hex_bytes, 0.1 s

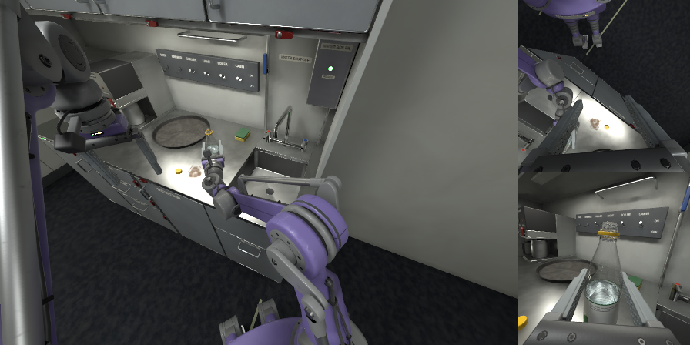R -205 478 603, -22 0 98, 98 0 22, 58. L -288 304 270, 0 100 0, -93 0 -37, 80. Camera 638, 0 74 67, 100 0 0

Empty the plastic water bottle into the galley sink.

8018507D975A8007FE54D800800800800800800000
